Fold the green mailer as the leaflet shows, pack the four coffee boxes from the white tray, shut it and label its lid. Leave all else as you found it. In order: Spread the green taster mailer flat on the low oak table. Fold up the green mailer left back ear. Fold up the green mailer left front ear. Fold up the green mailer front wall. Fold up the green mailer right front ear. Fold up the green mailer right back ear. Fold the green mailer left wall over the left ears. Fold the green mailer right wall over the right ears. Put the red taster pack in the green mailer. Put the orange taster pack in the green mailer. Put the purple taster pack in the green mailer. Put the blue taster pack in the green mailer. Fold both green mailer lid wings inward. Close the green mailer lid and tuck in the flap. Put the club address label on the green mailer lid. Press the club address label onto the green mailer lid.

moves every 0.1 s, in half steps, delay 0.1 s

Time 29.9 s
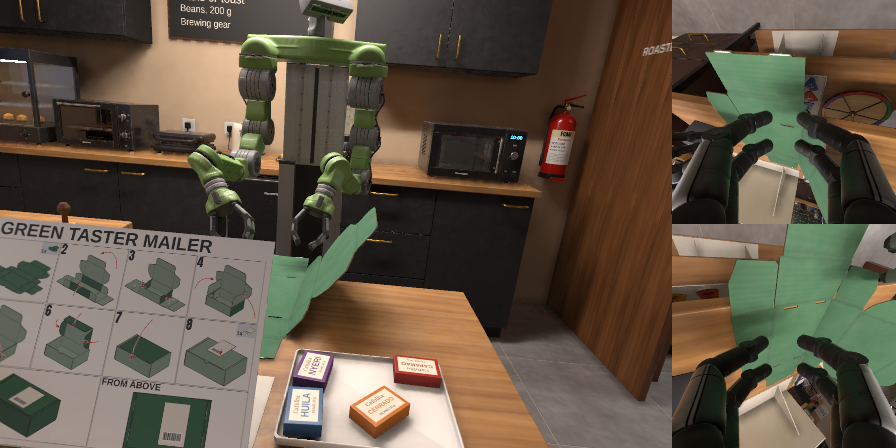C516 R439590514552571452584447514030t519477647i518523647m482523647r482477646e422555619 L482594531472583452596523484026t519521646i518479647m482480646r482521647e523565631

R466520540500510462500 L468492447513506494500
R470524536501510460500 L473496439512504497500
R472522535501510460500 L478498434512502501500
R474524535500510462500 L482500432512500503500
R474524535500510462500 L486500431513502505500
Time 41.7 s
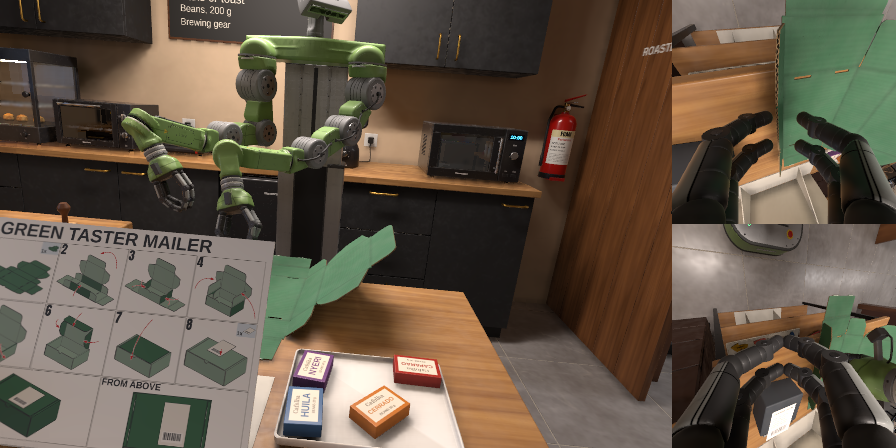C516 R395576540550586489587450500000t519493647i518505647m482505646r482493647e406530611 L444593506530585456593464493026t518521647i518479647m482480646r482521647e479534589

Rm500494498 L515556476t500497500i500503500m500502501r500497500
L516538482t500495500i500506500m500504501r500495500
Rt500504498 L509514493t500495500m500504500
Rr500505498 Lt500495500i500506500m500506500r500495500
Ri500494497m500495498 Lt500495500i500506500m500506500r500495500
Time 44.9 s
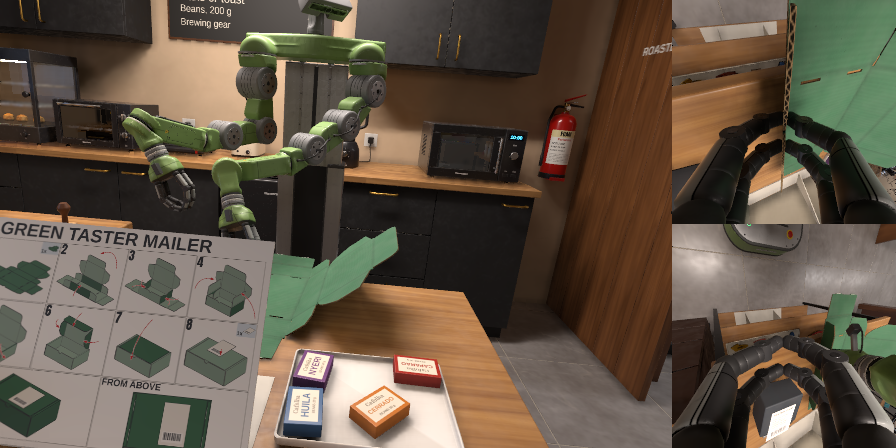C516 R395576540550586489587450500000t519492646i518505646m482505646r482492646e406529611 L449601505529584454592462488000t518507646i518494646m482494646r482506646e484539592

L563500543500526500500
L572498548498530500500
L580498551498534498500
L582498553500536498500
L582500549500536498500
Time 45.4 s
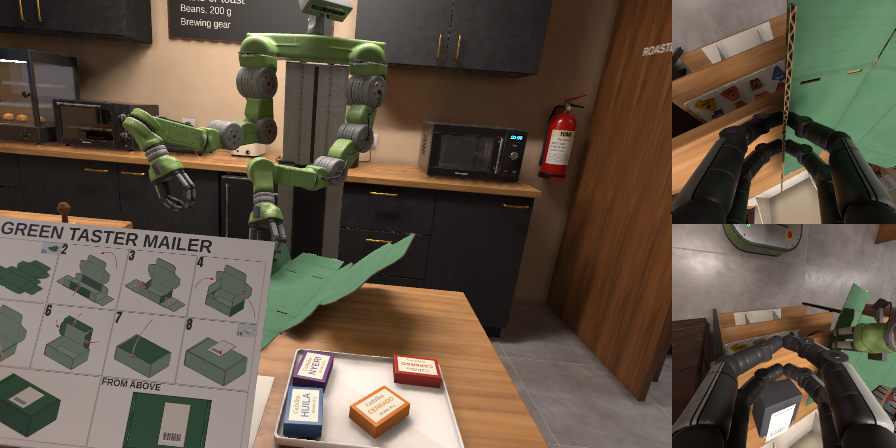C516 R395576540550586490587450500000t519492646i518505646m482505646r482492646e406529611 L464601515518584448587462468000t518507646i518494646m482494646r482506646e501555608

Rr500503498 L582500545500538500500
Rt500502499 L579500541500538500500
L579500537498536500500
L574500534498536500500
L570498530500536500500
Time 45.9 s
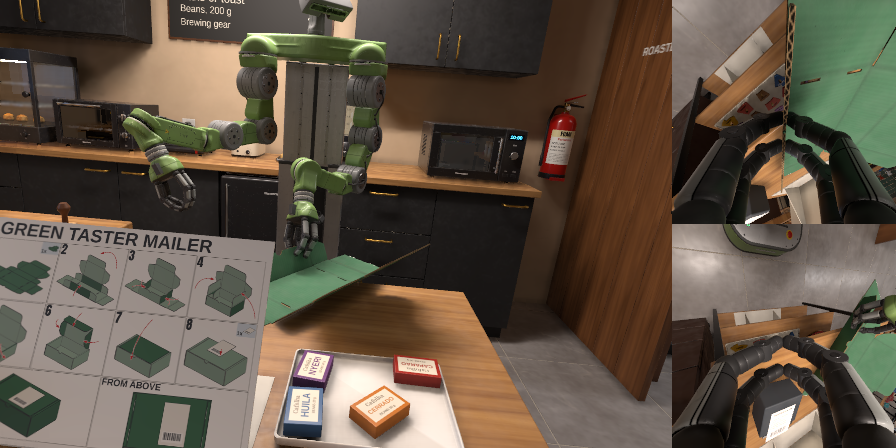C516 R395576540550586489587450500000t519492646i518505646m482505646r482492646e406529611 L485601527498584445569462439000t518507646i518494646m482494646r482506646e522563631

L565498525500538500500
L563500521498538498500
L560500517498536498500
L558500514500536500500
L553500508500536500500
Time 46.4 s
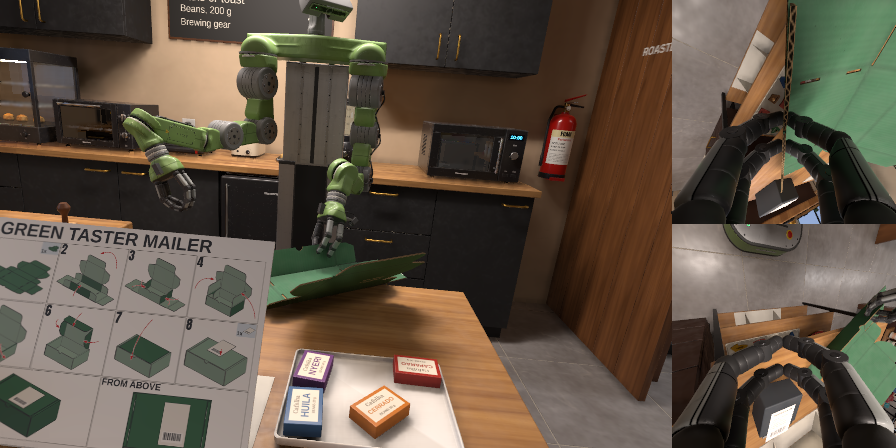C516 R396576540550586489587450500000t519492646i518505646m482505646r482492646e406530611 L500601532482584448547461421000t518507646i518494646m482494646r482506646e526563639

L549500505500536500500
L544498501500538500500
L540498498500538500500
L534498494500536500500t500479488i500531481
L527498491500532500500
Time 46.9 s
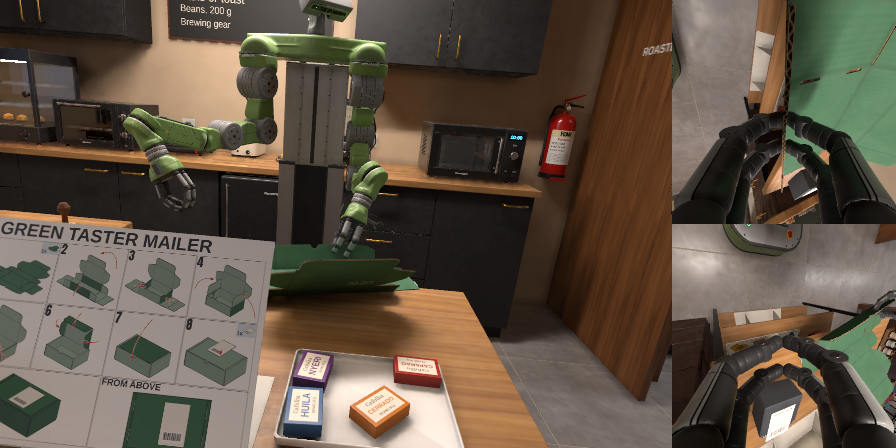C516 R396576540550586489587450500000t519492646i518505646m482505646r482492646e406530611 L511601533466584457519462410000t518507646i518494646m482494646r482506646e526563636

L519498488500526500500
L513500488500522500500
L509500491500518500500
L506498495500512500500t500485493i500523488m500523487r500479488
Lt500496498i500507497m500507497r500493497
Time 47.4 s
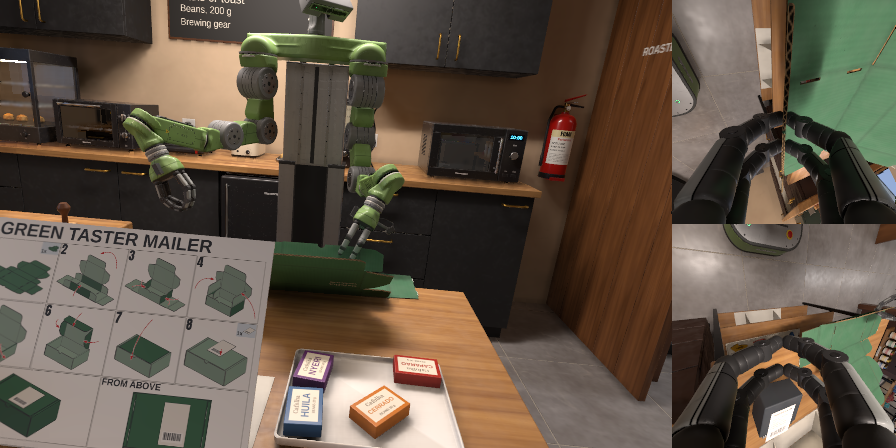C516 R396576540550586489587450500000t519492646i518505646m482505646r482492646e406530611 L516600530456584467496462408000t518507646i518494646m482494646r482506646e528562625

L502498502t500501500i500499500m500499500r500501500
Lt500501500i500499500m500499500r500501500
Lt500501500i500499500m500498500r500501500
Lt500502499i500498499m500498499r500501499
Rt500503499 Lt500506499i500493499m500493499r500506499
Lt500512500i500486499m500488500r500511500
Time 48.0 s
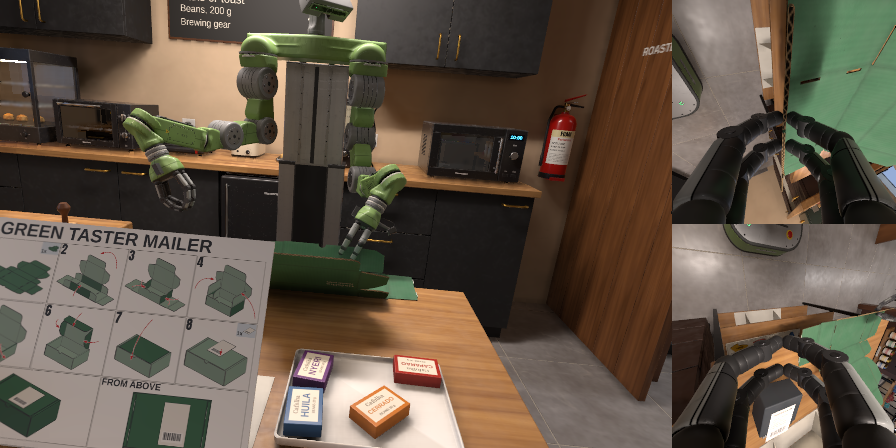C516 R396576540550586489587450500000t519492646i518505646m482505646r482492646e406530611 L516600530456584467495462408003t518510646i518491647m482491647r482509646e528562625

Lt500516500i500483500m500484500r500516500
Lt500518501i500482501m500482501r500518501
L498500502t500518500i500482500m500481500r500519500
Lt500518500i500481500m500481500r500520500
Lt500518500i500481500m500481500r500520500
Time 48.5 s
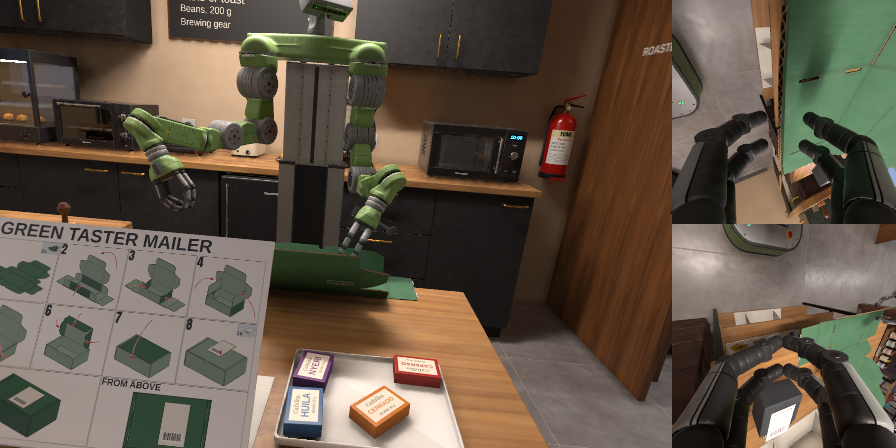C516 R396576540550586489587450500000t519492646i518505646m482505646r482492646e406530611 L516600530456584467495462408050t518534647i518468647m482468647r482532647e528562625

Lt500518500i500481500m500481500r500520500
Lt500513500i500485500m500485500r500515500
Rt500502499 Lt500508500
Ri500497498
L500498502
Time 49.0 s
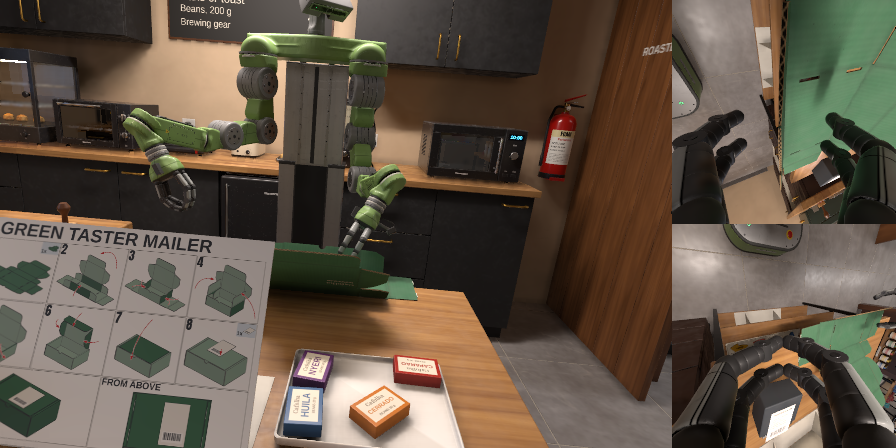C516 R396576540550586489587450500000t519492646i518505646m482505646r482492646e406530611 L516600530456584467495462408095t518556647i518445647m482445647r482555647e528562625

L498498502 B500501500
L494498505 B501503500
L491498507 B503505500
L489500509 B504507500
L487500510 B504508500
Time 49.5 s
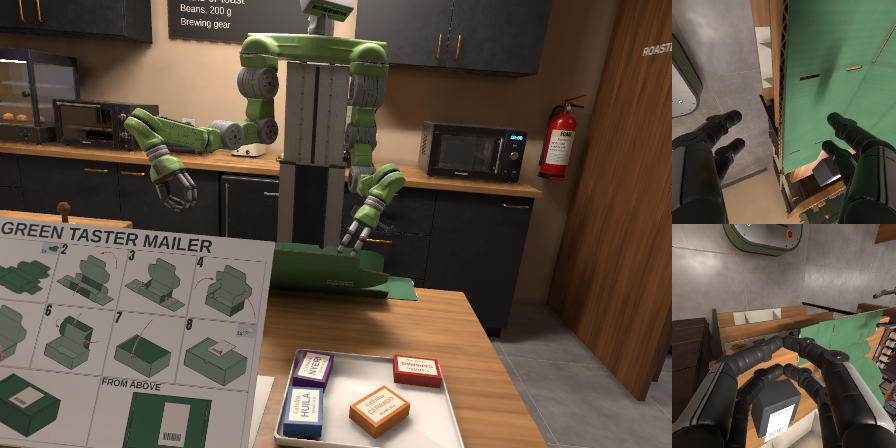C516 R397576539550586489587450500000t519492646i518506646m482505646r482492646e408530610 L515600531456584467495462408095t518556647i518445647m482445647r482555647e529562626

L485500510 B504510500
L481498514 B505511500
L478498517 B506512500
L476500517 B507513500
L474500515 B507514499
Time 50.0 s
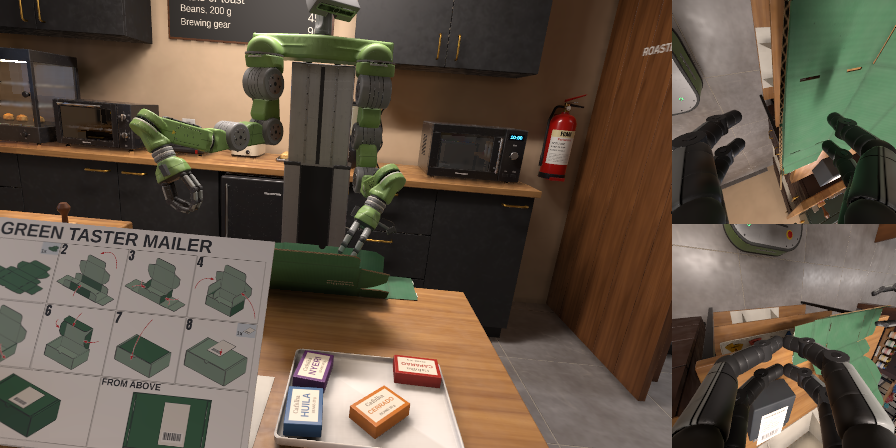C516 R402576536550586489587450500000t519492646i518506646m482505646r482492646e412530608 L516600531456584467495462408095t518556647i518445647m482445647r482555647e533562626

L474500517 B507515499
Rr500504499 L474498517 B507515500
L474498519 B507515500
L472498519 B507515500
L472500517 B507515500
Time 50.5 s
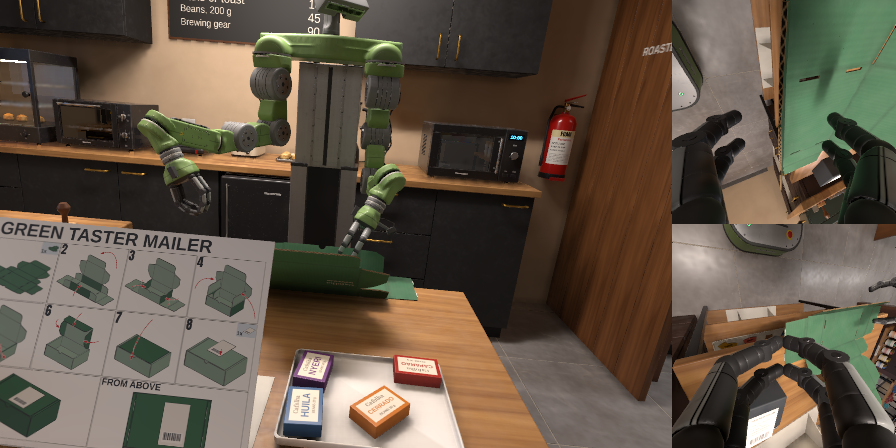C516 R410576532550586489587450499000t519492646i518506646m482505646r482492646e419529604 L516600531456584467495462408095t518556647i518445647m482445647r482555647e539563627

R500498502 L474500517 B507514500
Ri500496499 L476500515 B507514499
L476498515 B507513499
L477498515 B506512500
Rt500503499 L481498514 B505510500
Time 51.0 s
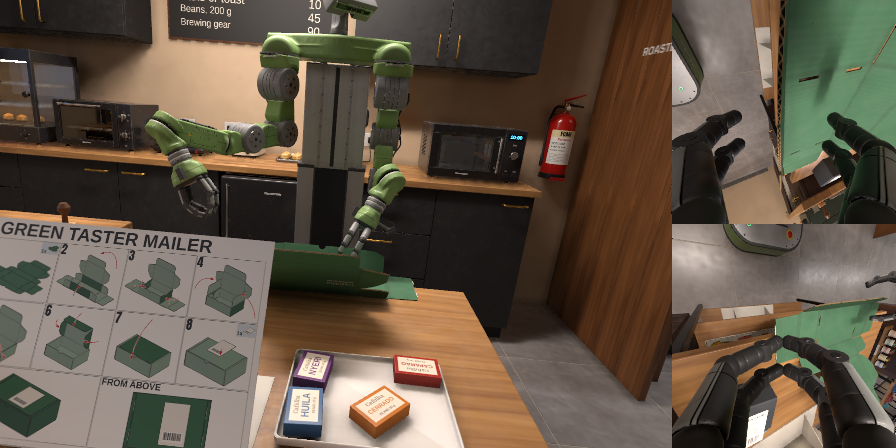C516 R417576528550586489587450499000t519492646i518505646m482505646r482492646e427529599 L516600530456584468495462408095t518556647i518445647m482445647r482555647e547563626

L483498512 B504509500
L487498512 B503508500
L491500509 B503506500
L493500507 B502504500
Rt500502499
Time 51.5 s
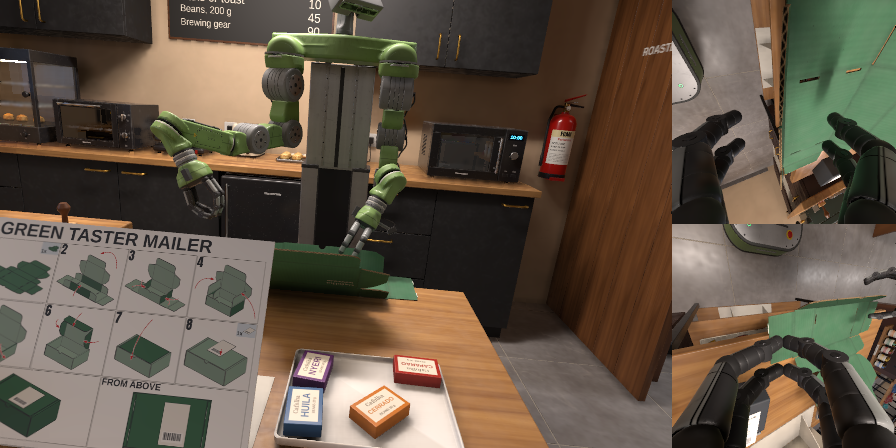C516 R420576526550586489587450499000t519493646i518505646m482505646r482492646e431529597 L516600531456584468495462408095t518556647i518445647m482445647r482555647e551563626

hold
hold
R509508509 L495506494503496488500
R520516516502500498500 L492512485505490475500
R526522519 L492514479507488469500
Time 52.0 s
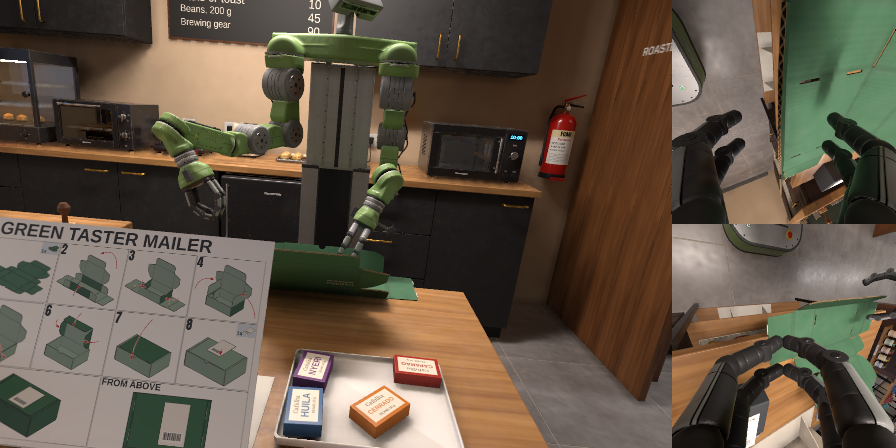C516 R422578527550586490586450499000t519492646i518505646m482505646r482492646e432531599 L515602529464588468495464407095t518556647i518445647m482445647r482555647e551562624

R526522517502500496500 L494516479506488467500
R526522519504498496500 L492516479506488467500
R524520519 L492516479507490469500
R524520519502500498500 L491524477509492473500
R524522519502500496500 L493534477512492479500
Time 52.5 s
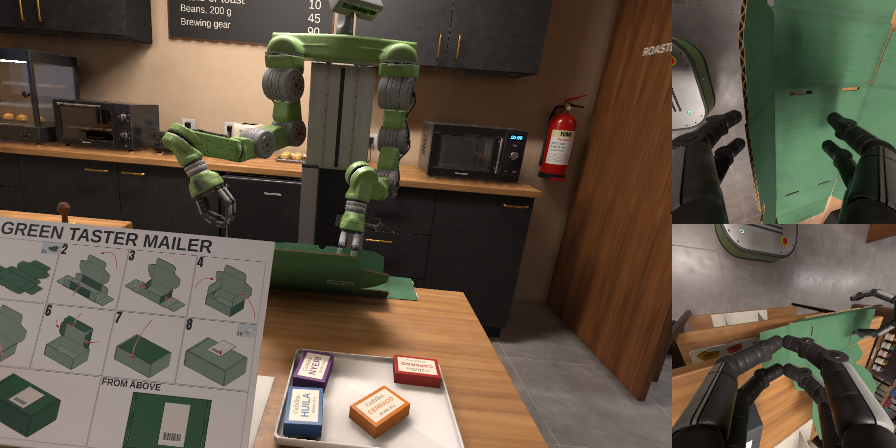C516 R428583531552585492585448499000t519492646i518505646m482505646r482492646e435533602 L514606524490595471495471404096t518556647i518445647m482445647r482555647e547562614

R524522519504500496500 L496534484511496487500
R524522519 L499526494508498495500t500494500i500502500m500502500r500497500
R526520519502500498500 L502512500512500499500i500499500m500499500r500495500
R526520519502498496500 L502504500520500500500
R526522517 L502502496530500499500t500495500i500507500m500507500r500491501
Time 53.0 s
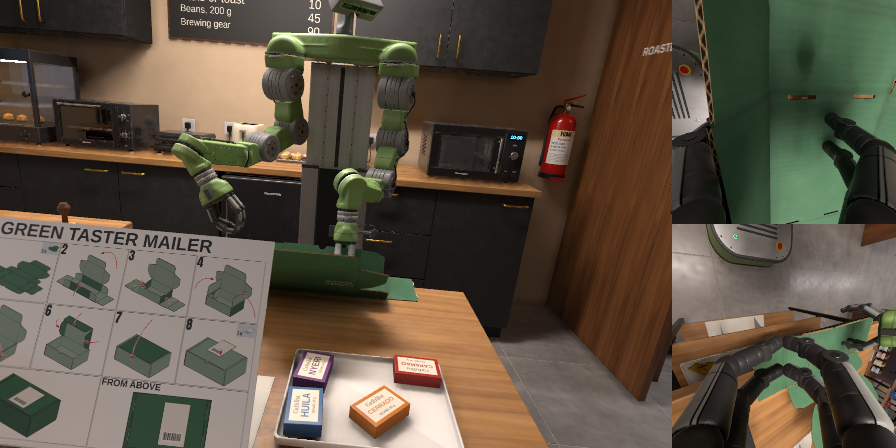C516 R435589537555583494583445498000t519492646i518505646m482505646r482492646e439537607 L513612520499598482496482402092t518553647i518444647m482444647r482555646e542559602

R524524515504500498500 L501500494536500498500t500494500i500510500m500510500r500489501
R524524515504500498500 L501500494538500498500
R524522515502500496500 L504500496540502498500t500494500i500507500m500507500r500490501
R524522517502500496500 L504502498540502500500t500494500i500506500m500505500r500490501
R524520519504500498500 L502502502538500498500t500494500i500505500m500505500r500490501
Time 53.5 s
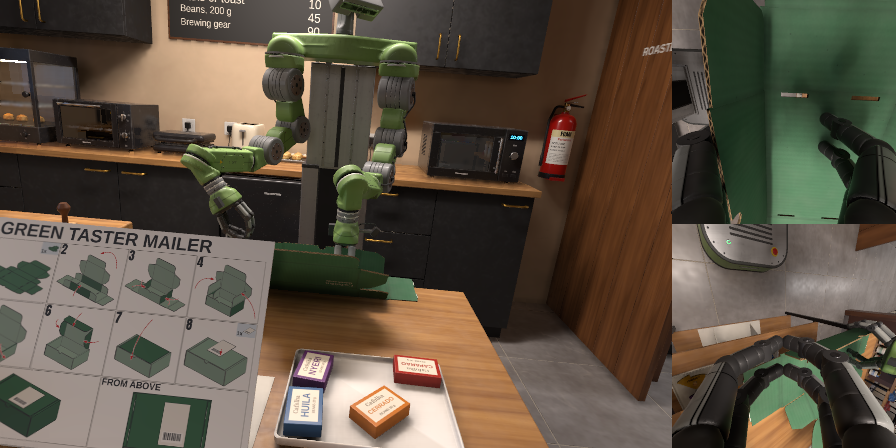C516 R441595541557582495582443497000t519492646i518505646m482505646r482492646e442540611 L513608518500600507495507400076t519547646i518455647m482454647r482550645e538552588

R526520519504498498500 L502504504532500498500t500494500i500505500m500506500r500489501
R524520517 L503506506528502499500t500493500i500506500m500507500r500487501
R515512512 L503510510520502498500t500504501i500496500m500496500r500497502
R505504506500500498500 L503512512t500510501i500490500m500490500r500502502
Lt500511500i500487499m500488499r500505502
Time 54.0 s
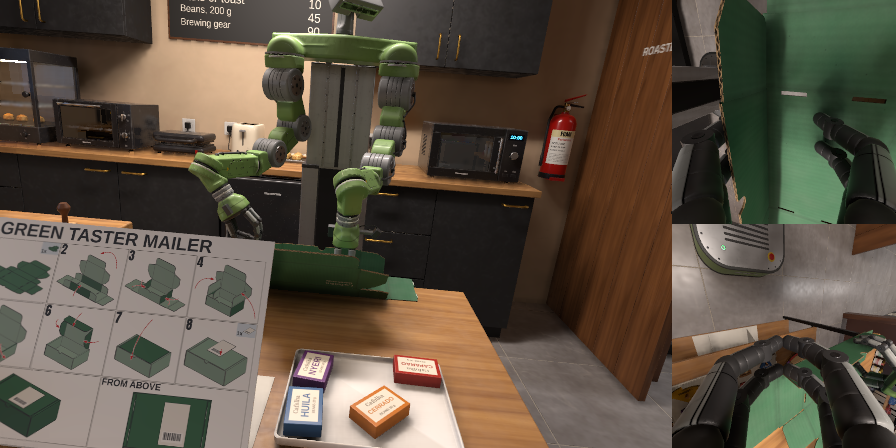C516 R446599544558581497581441496000t519492646i518505646m482505646r482492646e444542614 L513606517501597524496524403070t519542647i518456647m482455647r482546646e536544576

Lt500511500i500493500m500491499r500505502
R502498500 Lt500510500i500498500m500498500r500505502
Lt500508499i500501500m500501500
R502500500r500503499 L502500500500500500500t500508499i500502500
L502502500m500502500r500506501
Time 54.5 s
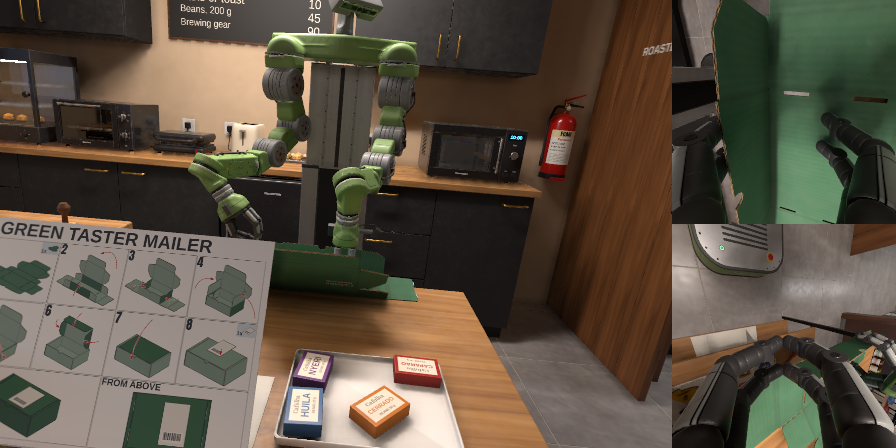C516 R446599545559581497581441496000t519492646i518505646m482505646r482492646e444542614 L513606518501597524495524403086t519551646i518449647m482448646r482548647e536543576

R500500500 Lt500501500
Lt500496501m500502500
hold
L501506506504500500500r500506499
R502498500 L503514510508500499500t500498500
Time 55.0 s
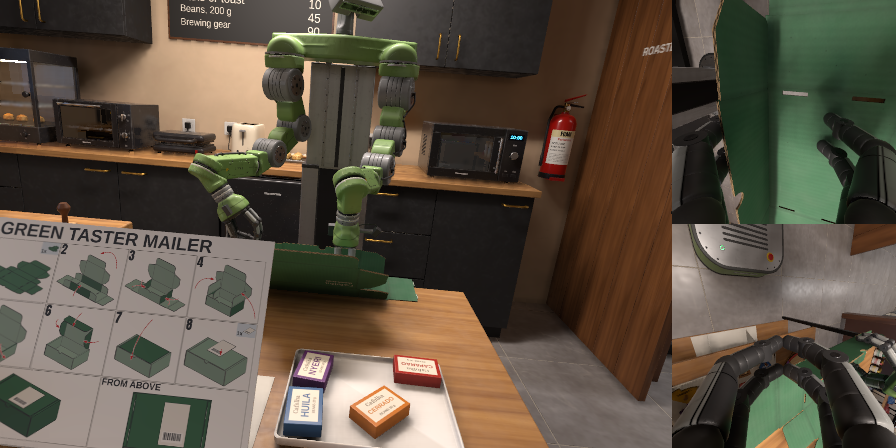C516 R446599544559581497581441496000t519492646i518505646m482505646r482492646e444542614 L513606517501597524496524403085t519551647i518450647m482450646r482549647e536544576

R504498500 L504522514512500501500
hold
hold
hold
hold
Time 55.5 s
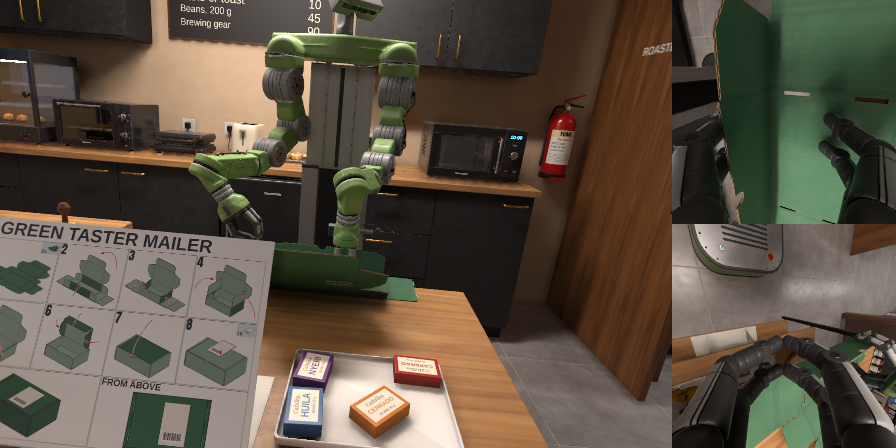C516 R446599544559581497581441496000t519492646i518505646m482505646r482492646e444542614 L513606517501597525495525403085t519551646i518450647m482450646r482551646e536543575

Lt500498501
Lm500501501r500504501
R500498498
Lt500497501
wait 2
R525512471499502492500r500504498 Lr500504501
R548522440498504486500
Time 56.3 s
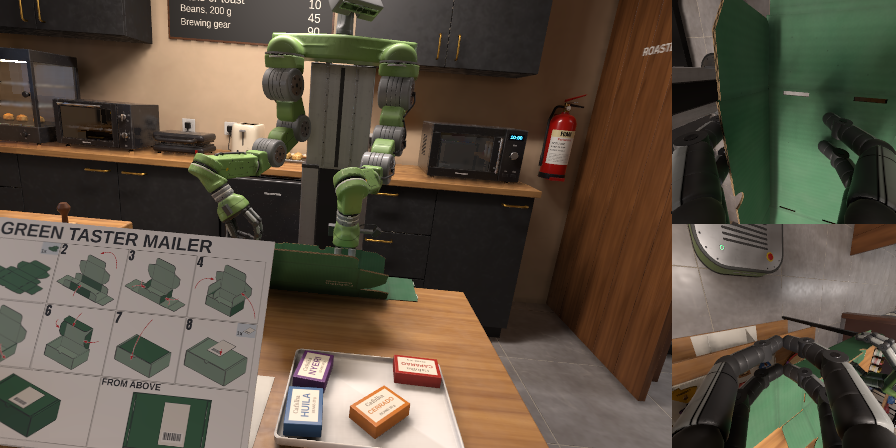C516 R446599544559581497580441496000t519492646i518505646m482505646r482492646e444543612 L513606517501597525495525403085t519551647i518450647m482450647r482550646e536543575

R542524425 L503522512m500501500
R524516425500502496500 Lt500496500r500503501
R518506426
R520498429
R527496433
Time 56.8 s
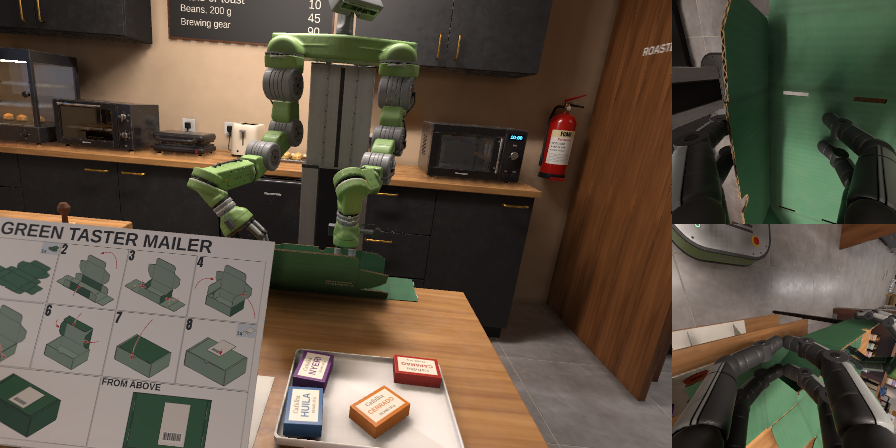C516 R454604527565576497576435495000t519492646i518505646m482505646r482492646e441543600 L513606517501597524495524403084t519550647i518450647m482450647r482550647e536543575

R537498437
R551504452r500503499 Lr500504501
R563508471
R570508494 Lt499499500
R572506512 Lt499500500m500500499
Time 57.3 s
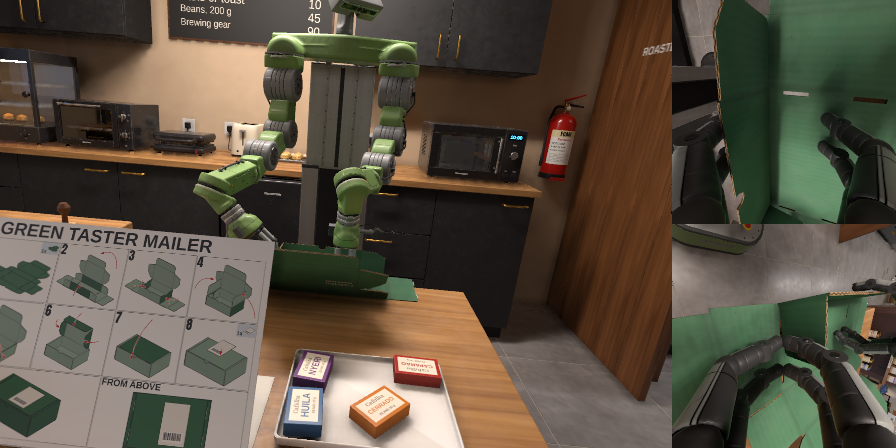C516 R466604512564576496576436495000t519492646i518505646m482505646r482492646e444542589 L513606517500597525495525403083t519548647i518450647m482450647r482550646e536543576

R566506531
R557504542i500498499m500497499 Lt500501500
R534502532t500496500i500505500m500504500r500497500
R513500513t500483501i500518501m500518501r500485501
R502500500t500476501i500527501m500526501r500477501
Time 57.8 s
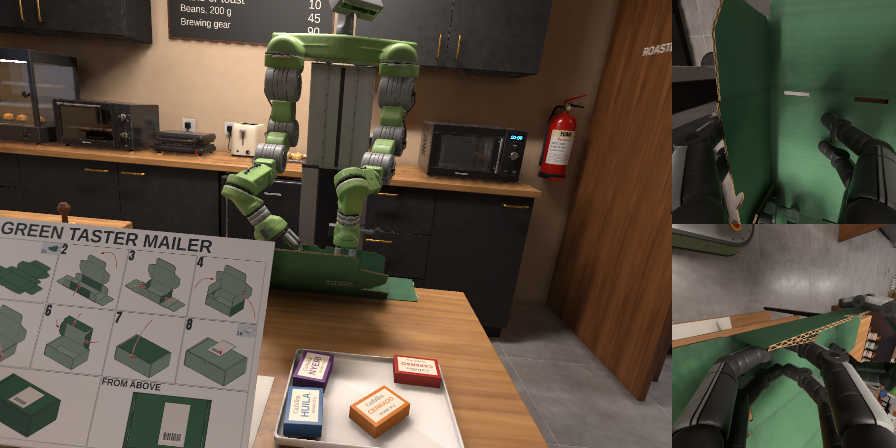C516 R480605519564577495577436495000t519490646i518506646m482507646r482491646e448545597 L513606518500597525495525403083t518549646i518450647m482450646r482551646e536543575

Rt500478501i500526501m500523501 Lt500501501m500500501
Rt500485499i500519499 Lr500503502
Rt500489500i500508499m500505500
Ri500500499r500496500 Lt501502500
R496504496t500494501i500499500m500498499r500499499
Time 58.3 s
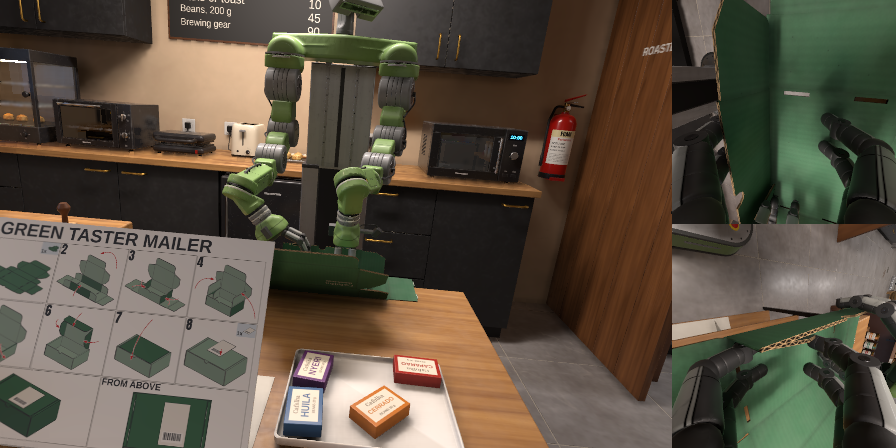C516 R480605519564576495576436495048t518471645i518534646m482531647r482471647e448545597 L513606518500597524495524403083t518549647i518450647m482449647r482551647e536543576

R474498469498500502500t500503500i500490499m500490498r500509498
R451490441492500503500t500510498i500482496m500481495r500518495 Lm500501500
R434480447481500508500t500515497i500475493m500477493r500523493 Lt500502500r500502501
R426476470469500512500t500497502i500503501m500507502r500492502
R435476481463502512500t500491503
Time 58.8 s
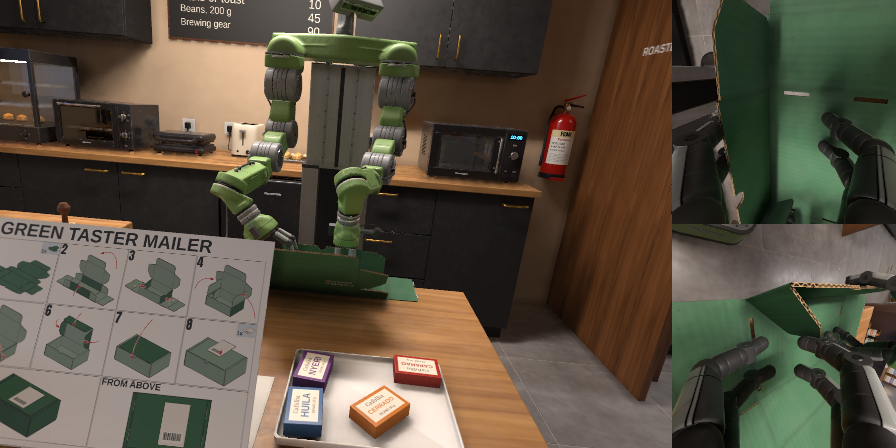C516 R471603510562578491578437499024t519479644i518519643m482515643r482486642e445543591 L513606517500597524495524403083t519549647i518450647m482449647r482550647e536543576

R447478476463502510500
R460482466463502510500 Lt500503500
R467486459463504508500
R471488459462504506500 Lm500501500
R471488457462502506500
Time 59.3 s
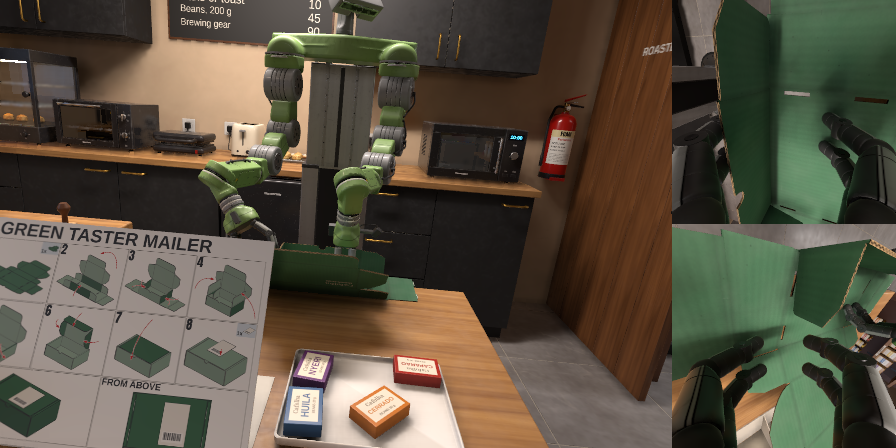C516 R457597501555575462583448519043t519470647i518529646m482530647r482470647e443548599 L513606517500597525495525403084t519550647i518450647m482450647r482551646e536543576

R473490457462502506500 Lt499503500
R474496451462502504500
R481528442474502503500 Lm500502499r500502501
R489554435
R497546454496502502500 Lr500501502
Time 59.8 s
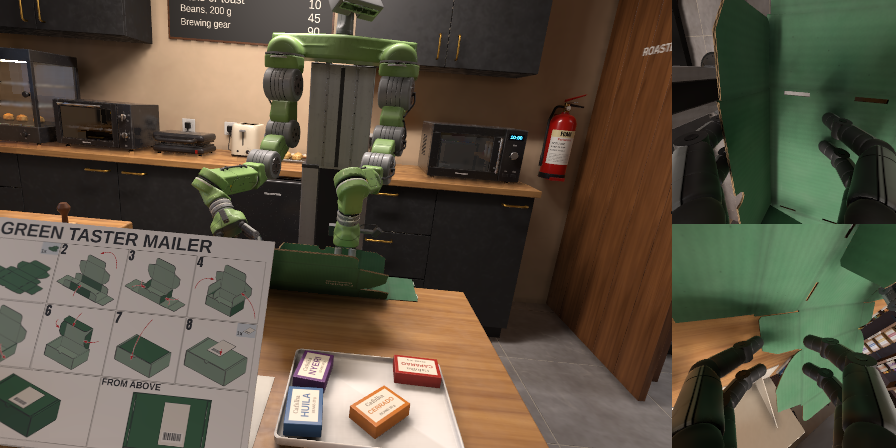C516 R450599487552563442585458531044t519470647i518530646m482530647r482470647e441550594 L513606518500597525496524403084t518550647i518450647m482451646r482551646e536543575

hold
hold
Lm500500501
Lm500499501r500502501
hold
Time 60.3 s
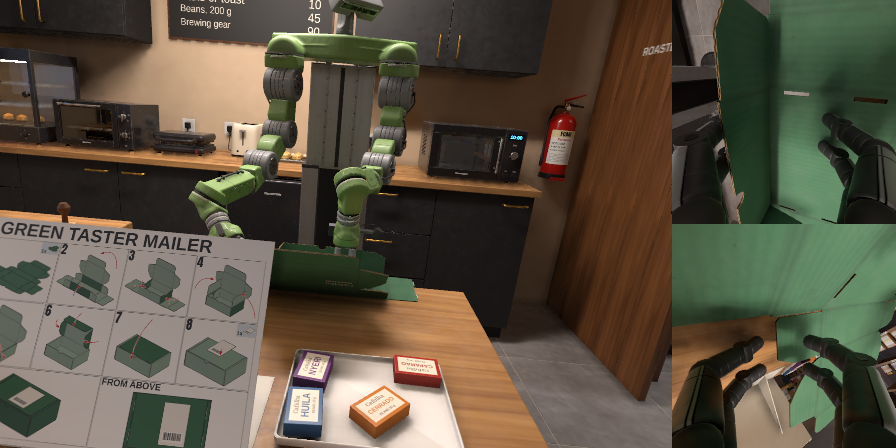C516 R450603483551563441586460531044t519470647i518530646m482530647r482470647e441550592 L513606517500597524496524403085t518551647i518450647m482451646r482551647e536543576

R500502498 Lt500502499
R502502498
hold
R502500500
hold
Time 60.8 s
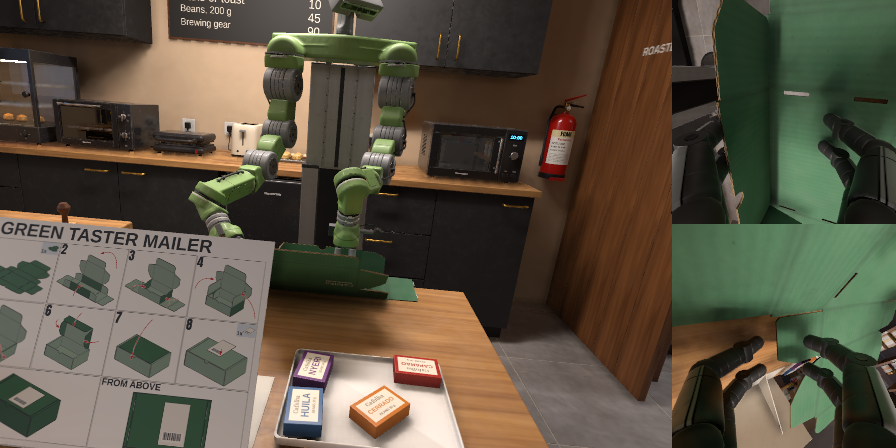C516 R450603483551563441586459531044t519470647i518530646m482530647r482470647e441550592 L513606517500597525496525403086t518551646i518450647m482450647r482550646e536543576

Lt501500501
R516500500 Lm500501500
R544498501
R556488512
R542470534502502502500 Lt501499500
R534460551506504503500 Lm500501500
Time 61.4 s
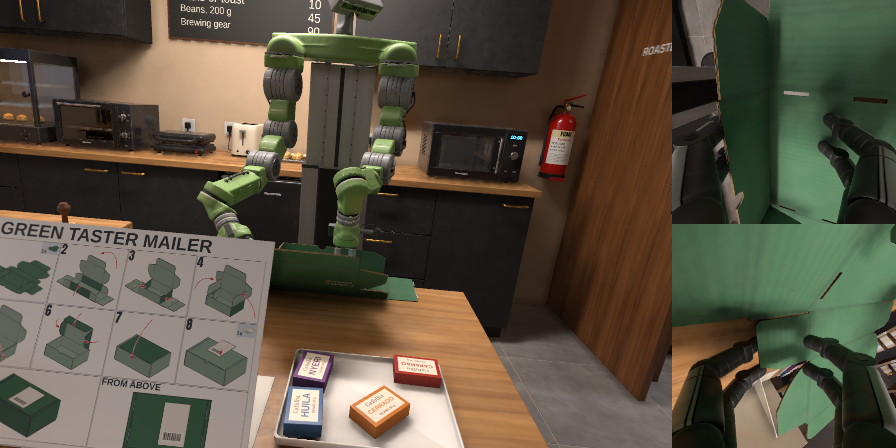C516 R457602484551563441586460531044t519470647i518530646m482530647r482470647e443551595 L513606517501597525495525403085t518551646i518450647m482450647r482550647e536543576

R540460554511506505500
R552470551519506506500 Lt500499501
R556486548529506507500t500502500
R557502540535504506500
R557512526537504508500
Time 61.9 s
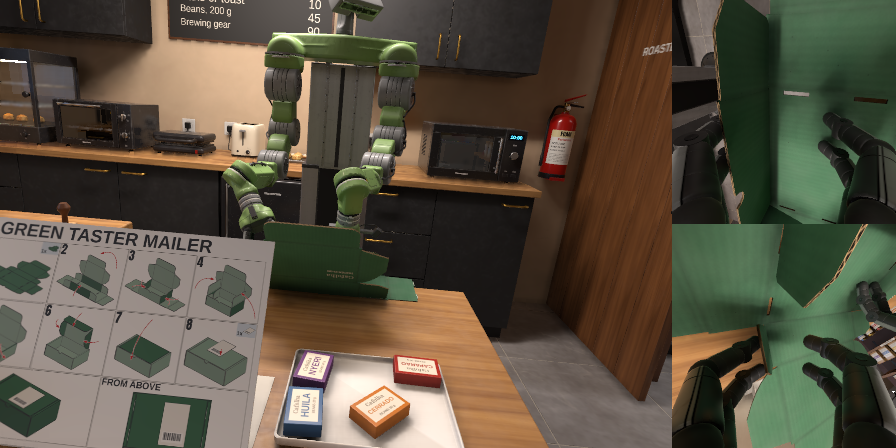C516 R467595497544573448590461521045t518469647i518530646m482530647r482470647e449551606 L513606517500597525495525403085t519551647i518450647m482450647r482550647e536543575

R557520508537504508500t500502500
R558526494535504510500t500501500 Lr500501501
R552530480531504511500t500499500
R543534471525502509500t500499500 Lt499498500
R529526475517502506500
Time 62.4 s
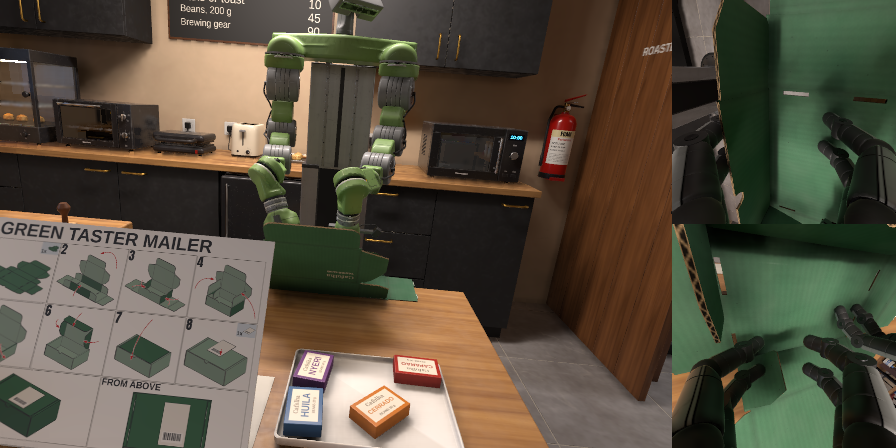C516 R483602498535590473594465504043t518470647i518530646m482530647r482469647e456543590 L513606517501597524495524403085t519550647i518450647m482450647r482550647e536543575

R515512486508500503500r500501500
R504502498
Rr500502500
Lr500502501
Lr500502501
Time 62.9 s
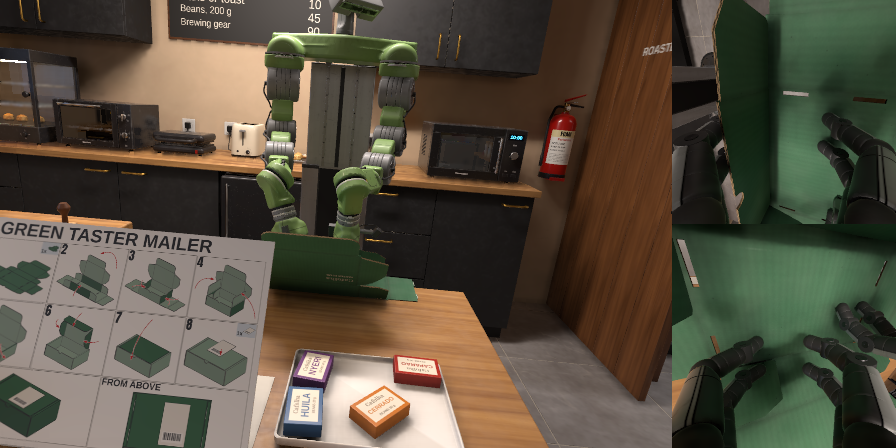C516 R485604496533592479594467501044t518470647i518530646m482530647r482470647e457541586 L513606517500597525495525403084t518550647i518450647m482450647r482550646e536543575

hold
R487486513492500497500
R466458540475498491500r500500499
R455430561466494488500t500495500i500505501m500505500r500494500
R457410561469492489500t500489500i500511500m500511500r500487500
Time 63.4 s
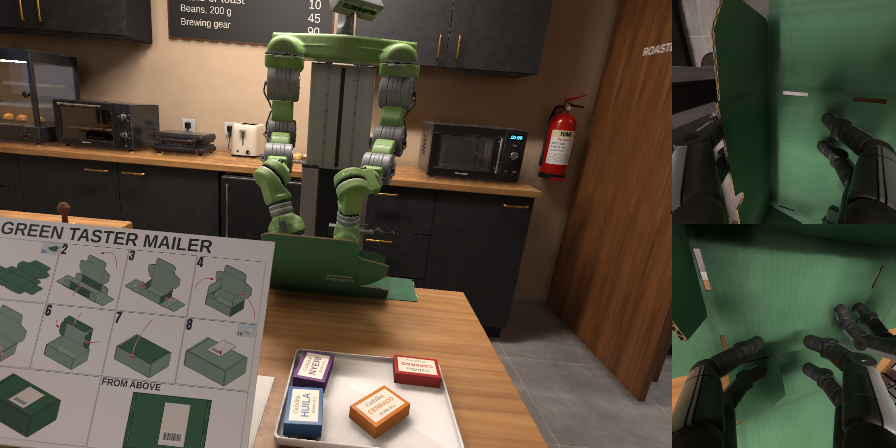C516 R481599501537588469593463506044t518470647i518530646m482530647r482471646e453546601 L513606517500597525495525403083t518549647i518450647m482450647r482549646e536543575

R473422549478480500500t500485500i500516500m500516500r500483500 Lr500503501
R490456537486462518500 Lt500499500
R503486530493446531500r500493500
R507498525496440537500i500503500 Lr500501502
R509500525498438536500
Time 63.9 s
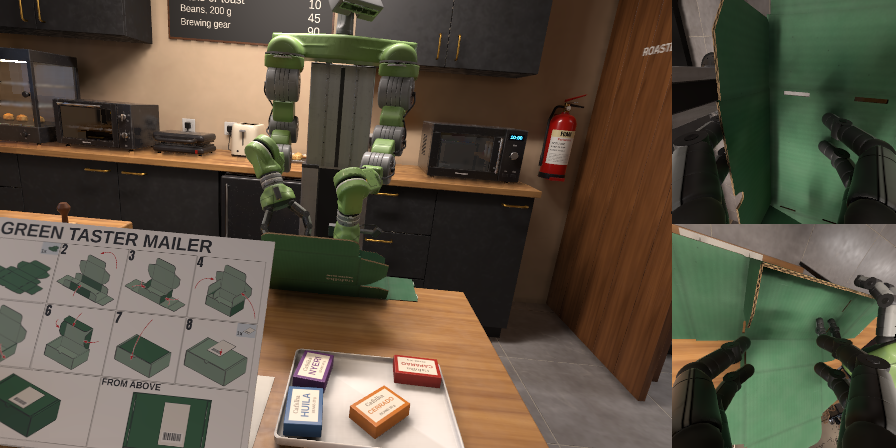C516 R476585511538585465590473534074t518455647i518545647m482545647r482455646e452545609 L513606517500597525495525403084t518550646i518450647m482450647r482551646e536543575

R509502527498438536500
R509502529496438537500
R509502529496440537500
R509502527498440536500
R509502527498440536500
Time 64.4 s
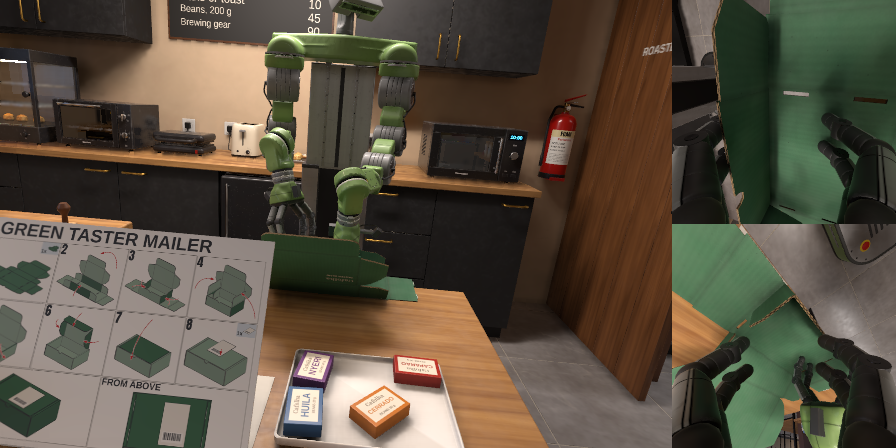C516 R478586520521596480558504582076t518454647i518546647m482546647r482454647e456544606 L513606517500597525495525403084t518549646i518450647m482450647r482550647e536543575

R509504527496440537500 Lt500500501
R509504527496442537500 Lm500501501
R508528519499452530500 Lt500501501
R504570502506472517500
R500596482511488507500 Lt501501500m500501500
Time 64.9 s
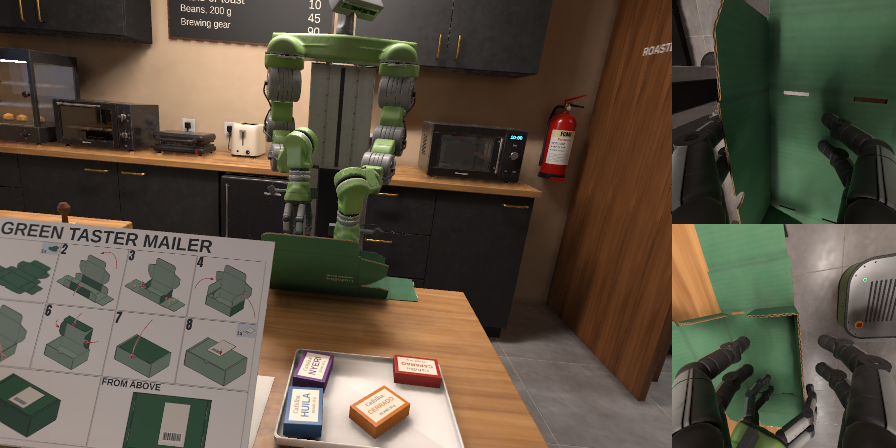C516 R480590526500599484509516598076t518454647i518546647m482546647r482454647e459547607 L513606517500597524495524403084t518550647i518450647m482450647r482550647e536543575

R498594464514496500500
R498574464514500498500 L506508515498502498500t500500499i500501500m500500499r500501500
R499552476512502499500 L511480527476502499500t500490500i500515500m500513500r500487500
R501528490516502498500 L518442534464502500500t500480498i500528497m500527497r500471497
R500510500528502499500 L520404534464502502500t500474496i500536493m500535494r500463493
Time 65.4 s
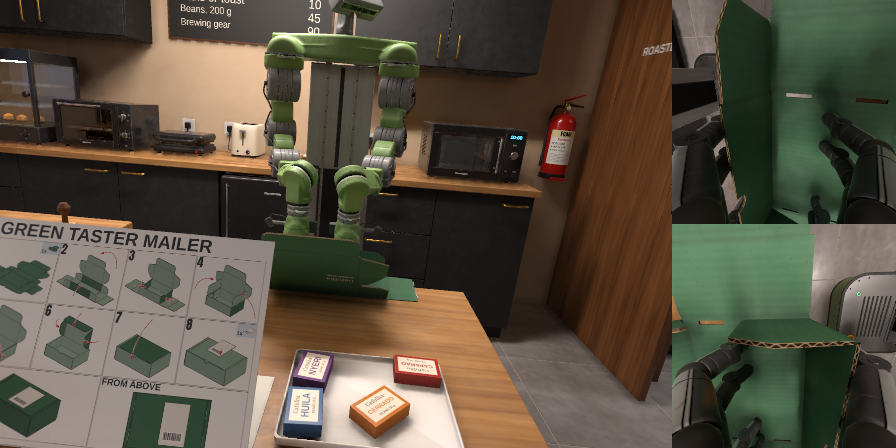C516 R479609518500600496506504600076t518454647i518546647m482546647r482455646e461547595 L515603520501599512495512401072t519545647i518457647m482456647r482545647e539549588

R500508500540502498500 L531408527479490506500t500479496m500527494
R500508496548500497500r500499501 L547434509497472512500t500504501i500495502m500495502r500505502
R500510498540500498500m500499500 L562466495512456519500t500505503i500486505m500492504r500509504
R498516504526500499500r500499502 L567488488521446522500t500500503m500496504r500504505
R499520510 L569498490523440526500t500496501m500503501r500497501
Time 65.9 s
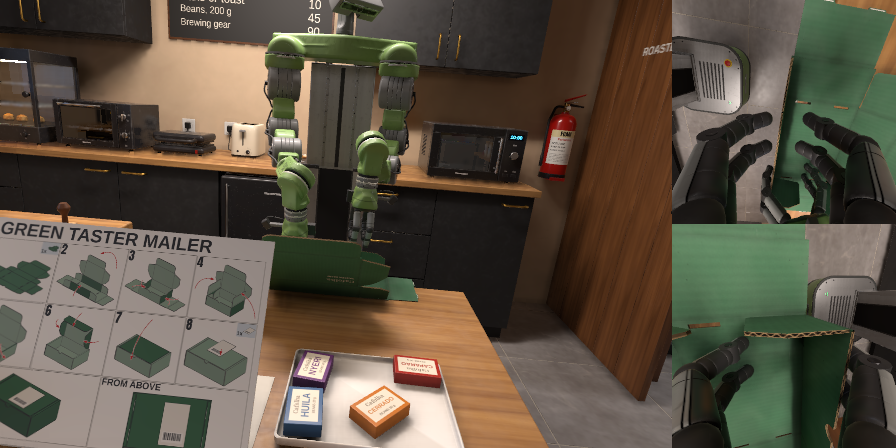C516 R479606517501597523506477597075t519455646i518546647m482546647r482456646e463536577 L525586523490599502516503401042t519531646i518473646m482474646r482526646e546544594

Rr500496502 L572496492523440526500t500495500m500504500
Rr500494502 L568498496523440526500t500494500m500505500r500495500
Rt500497501 L564504499525440523500m500505500r500495500
Rr500494502 L551518510527440523500t500495500r500495500
Rr500494501 L535532526527440521500t500495500m500505500r500495500
